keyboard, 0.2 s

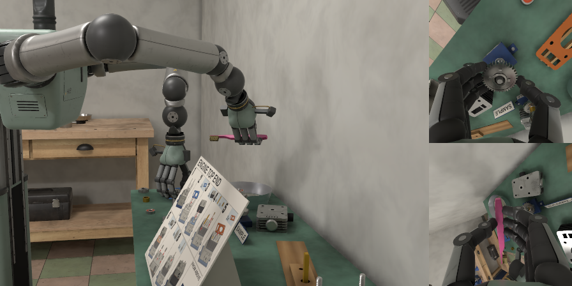R 111 212 1379, 31 69 65, -21 72 -66, 7, tips 0 -14 144, 23 11 145, 0 11 145, -23 11 146. L -116 399 1451, 1 100 -1, 57 0 82, 57, tips 0 36 145, 23 -31 146, 0 -38 147, -23 -29 146. Base. Camera 512, 0 17 99, 100 -1 0

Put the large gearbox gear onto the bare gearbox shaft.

R> x7 L> f13 x15
